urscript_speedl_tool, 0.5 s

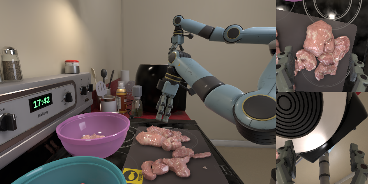R 260 -32 1032, 0 100 0, 76 0 65, 104. L 89 207 593, -30 95 5, 2 -4 100, 104. Camera 1235, 0 19 98, 100 -1 0

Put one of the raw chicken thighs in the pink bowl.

speedl(in_tool([0.000, 0.000, 0.000, 0.00, 0.00, 0.00]), a=5) # right
rq_move(0) # right
speedl(in_tool([0.016, -0.002, 0.053, 0.09, -0.02, 0.01]), a=5) # left
rq_move(0) # left
